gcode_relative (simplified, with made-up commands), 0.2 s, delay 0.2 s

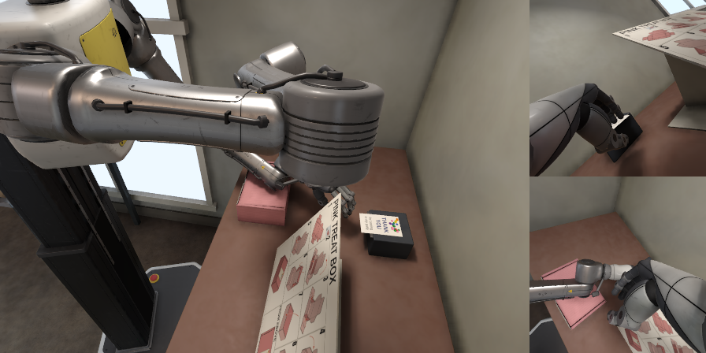R 481 -5 1091, -42 6 -91, 90 12 -41, 30, tips 15 28 134, 25 74 136, 7 74 136, -11 75 132. L 652 -67 866, 43 -55 -72, -45 56 -70, 30, tips 15 -27 135, 25 -74 136, 6 -74 136, -11 -74 131. Base. Camera 345 -654 1551, 10 75 -65, 99 -15 -1

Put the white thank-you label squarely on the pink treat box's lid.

T1 G91 G1 X0.4 Y0.0 Z-0.2
T2 G91 G1 X5.8 Y0.0 Z13.4 A-1.5 B-1.4 C3.5 S30.1
